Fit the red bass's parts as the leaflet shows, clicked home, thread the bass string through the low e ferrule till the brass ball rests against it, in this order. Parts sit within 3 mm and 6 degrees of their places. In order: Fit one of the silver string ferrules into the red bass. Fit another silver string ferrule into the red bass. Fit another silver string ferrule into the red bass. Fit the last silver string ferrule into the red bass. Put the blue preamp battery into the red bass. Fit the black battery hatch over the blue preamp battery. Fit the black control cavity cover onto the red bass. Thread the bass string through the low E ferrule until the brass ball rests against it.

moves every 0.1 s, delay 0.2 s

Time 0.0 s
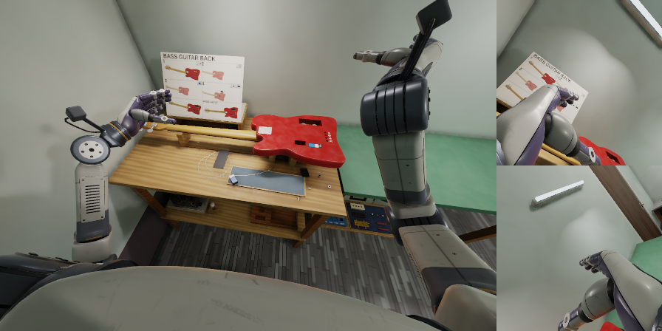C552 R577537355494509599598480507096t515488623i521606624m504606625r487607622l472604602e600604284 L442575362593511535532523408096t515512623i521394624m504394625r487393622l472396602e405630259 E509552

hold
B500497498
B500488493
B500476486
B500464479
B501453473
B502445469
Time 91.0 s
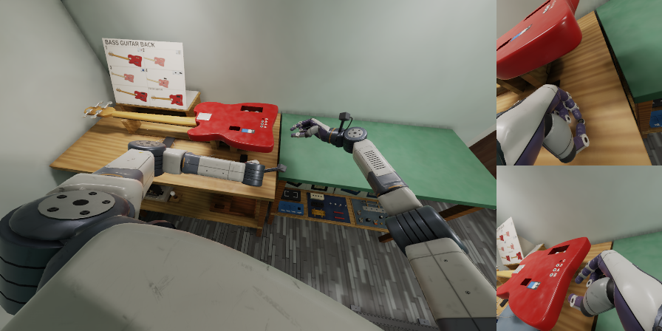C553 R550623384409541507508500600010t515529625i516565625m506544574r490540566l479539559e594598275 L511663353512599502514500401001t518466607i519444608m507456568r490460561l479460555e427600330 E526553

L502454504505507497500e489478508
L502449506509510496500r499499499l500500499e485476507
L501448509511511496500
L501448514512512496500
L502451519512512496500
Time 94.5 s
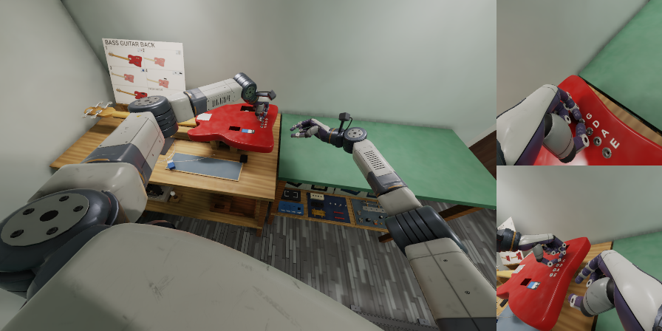C553 R550623384409541507508500600010t515529625i516565625m506544574r490540566l479539559e594598275 L519630415511599494451500413001t518466607i519444608m507456566r490459559l478460553e439575344 E526553

Lt500501500i500499500
Lt500504500i500497499
Lt500506500i500494500
Lt500502500i499493500m500500503r500500502l500500502
Lm500500505r500501505
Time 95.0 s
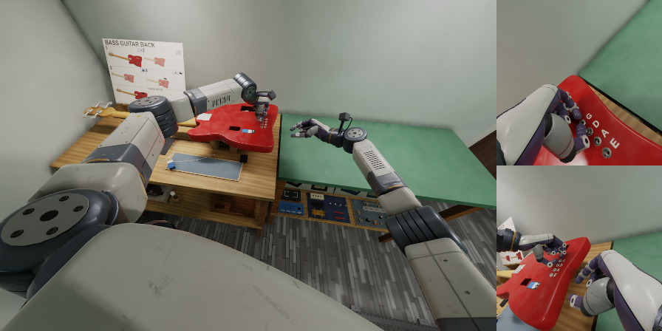C553 R550623384409541507508500600010t515529625i516565625m506544574r490540566l479539559e594598275 L519630415511599494451500413006t518470607i519441608m507456566r490459559l478460553e439575344 E526553

Lm500500506
Lt500499499m499500505r500500504l500500502
Lr500500502
hold
L500499500i500501499r500500501l500500502
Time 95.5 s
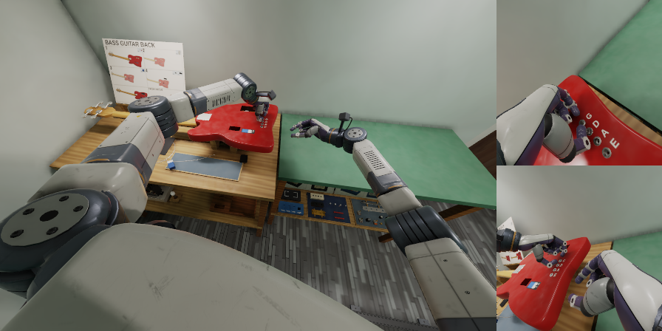C553 R550623384409541507508500600010t515529625i516565625m506544574r490540566l479539559e594598275 L519630415511599494451500413008t518469606i518436608m506457574r490460565l478460557e439575344 E526553

L500497500t500495500i501506499l501501503
L500496500
L500496500i500505500l501501501
Li500505500
Li500505500
L500501500t500499500i501505500
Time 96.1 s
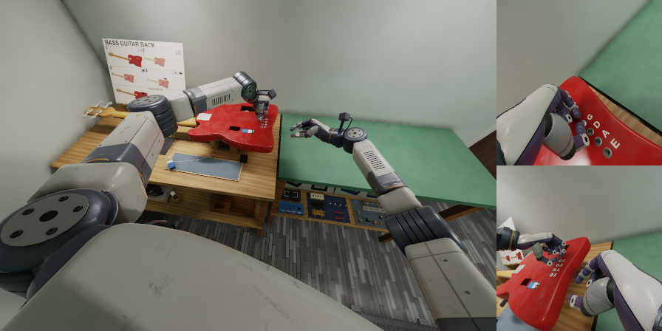C553 R550623384409541507508500600010t515529625i516565625m506544574r490540566l479539559e594598275 L519628415511599494451500413000t518464606i518443608m506457574r490460566l479461560e439574344 E526553

L500502500t500497500i501505500
L500507500t500497500
L500511500t500497500
L500514500t500496500
L500514500t500496500
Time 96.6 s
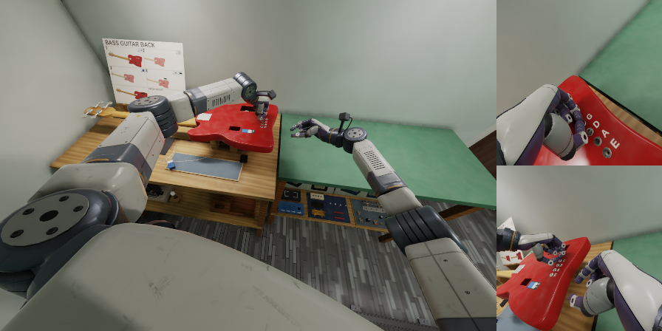C553 R550623384409541507508500600010t515529625i516565625m506544574r490540566l479539559e594598275 L519630415511599494451500413000t518462606i520449608m506457574r490460566l479461559e439575344 E526553

L499518499
L499523500
L499523500t500497501
hold
hold
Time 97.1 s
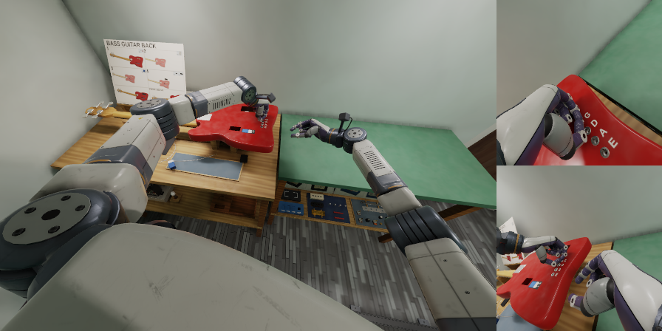C553 R550623384409541507508500600010t515529625i516565625m506544574r490540566l479539559e594598276 L520632417512599495451502413000t517460605i520448607m506456574r490460566l479461559e440577345 E526553

hold
hold
L498518501
L498515501t500511503i498488501
L498509501t501512503i498486501
L499502501t501514503i497484501
